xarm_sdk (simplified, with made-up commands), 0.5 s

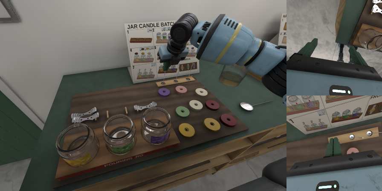R 680 -270 112, 42 0 -91, -1 -100 -1, 1. L 404 302 192, 0 1 -100, -1 -100 -1, 98. Base. Head -16 42. Camera 211 -23 404, 71 -20 -68, -28 -96 0
right.set_servo_cartesian([680.0, -270.2, 111.7, -179.6, -24.8, -0.5])
right.set_gripper_position(7)
left.set_servo_cartesian([404.2, 302.2, 192.1, -179.6, 0.1, -0.4])
left.set_gripper_position(760)
base.move(0.0, 0.0, 0.0)
head.move(-16.0, 42.5)

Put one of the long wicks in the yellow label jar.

right.set_servo_cartesian([666.3, -251.4, 145.4, -179.6, -24.9, -0.5])
right.set_gripper_position(1)
base.move(-0.1, -0.2, 0.0)
head.move(-15.8, 42.4)
